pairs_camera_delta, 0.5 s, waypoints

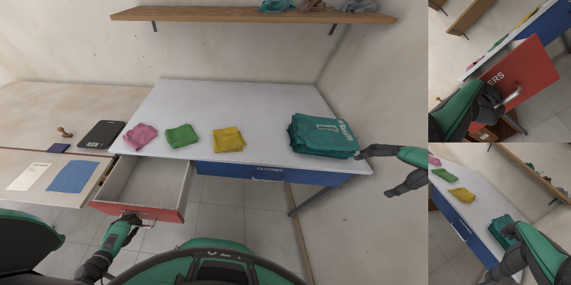R 432 84 384, -8 51 85, -23 -84 48, 88, tips 15 -5 125, 21 99 125, 4 98 125, -13 99 122, -28 99 105. L -302 331 559, 5 30 95, -9 95 -30, 0, tips 16 -44 122, 22 -59 125, 5 -60 124, -13 -62 122, -28 -61 109. Base. Head 6 46. Camera 1353, -1 -65 -76

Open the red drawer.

R: position x=+0 y=+1 z=-1 rotation rx=+0.1 ry=+0.0 rz=+0.0 grip=-1 thumb thumb_x=+0 thumb_y=+0 thumb_z=+0 index index_x=+0 index_y=+0 index_z=+0 middle middle_x=+0 middle_y=+0 middle_z=+0 ring ring_x=+0 ring_y=+0 ring_z=+0 little little_x=+0 little_y=+0 little_z=+0 | L: position x=-3 y=+21 z=-18 rotation rx=-1.7 ry=-0.2 rz=-0.3 grip=-1 thumb thumb_x=+2 thumb_y=-21 thumb_z=-10 index index_x=-2 index_y=+18 index_z=-8 middle middle_x=+0 middle_y=+8 middle_z=-4 ring ring_x=+1 ring_y=+5 ring_z=-1 little little_x=+0 little_y=+3 little_z=-1
